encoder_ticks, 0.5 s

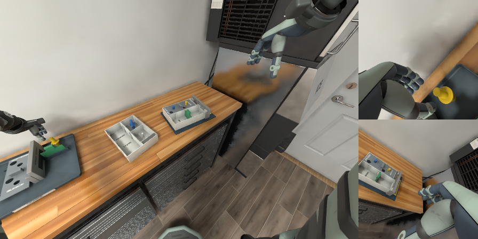R joints 170 -11 -54 76 -78 -46 34, 445 -285 1457, 0 1 -100, 100 0 0, 81, tips 13 -10 103, 18 89 104, 3 90 105, -11 90 102. L joints 129 36 -14 56 5 -29 -13, 593 588 1127, -1 -1 -100, -86 -51 1, 36, tips 13 -15 104, 17 -64 105, 3 -64 106, -11 -64 103. Torso joints 840. Base. Head -8 43. Camera 136 -10 1579, 72 -10 -68, -14 -99 0
3978,1921,1428,2914,1165,1525,2432,81,13,-10,103,18,89,104,3,90,105,-11,90,102,3518,2454,1893,2680,2106,1713,1898,36,13,-15,104,17,-64,105,3,-64,106,-11,-64,103,840,0,0,2048,1956,2538

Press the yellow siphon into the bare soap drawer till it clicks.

3977,1920,1429,2913,1165,1525,2433,81,13,-10,103,18,89,104,3,90,105,-11,90,102,3477,2449,1913,2696,2103,1763,1913,32,13,-17,104,17,-61,105,3,-62,105,-11,-61,103,840,0,0,2048,1956,2538
